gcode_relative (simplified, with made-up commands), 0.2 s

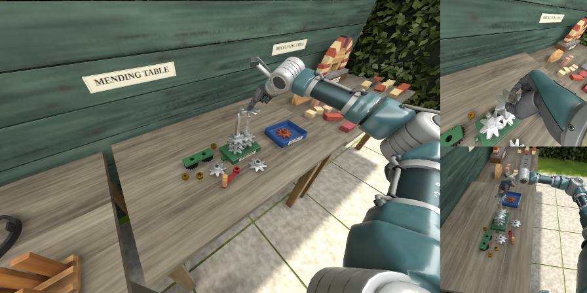R 640 -390 254, 31 33 -89, 75 -66 2, 13, tips 16 27 124, 15 65 125, 6 44 63, -10 43 56, -22 42 51. Base. Head -23 42. Camera 130 -38 575, 68 -28 -68, -39 -92 0

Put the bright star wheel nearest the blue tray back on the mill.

G91 G1 X0.3 Y-0.4 Z-3.4 A-0.4 B-0.8 C2.3 S0.0
